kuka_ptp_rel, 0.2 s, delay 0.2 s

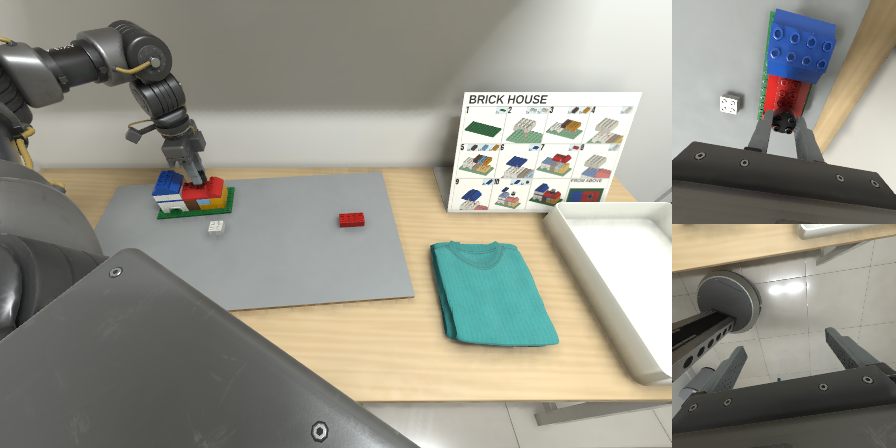R joints 160 65 -135 142 -84 32 121, 313 -409 284, 0 0 -100, 61 -79 0, 110. L joints 113 78 -121 88 -82 5 46, 405 630 114, 0 0 -100, 79 61 0, 30. Torso joints 736. Base. Head 32 51. Camera 114 41 606, 53 33 -78, 53 -85 0

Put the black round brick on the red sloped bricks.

L: GRIP(0.3)
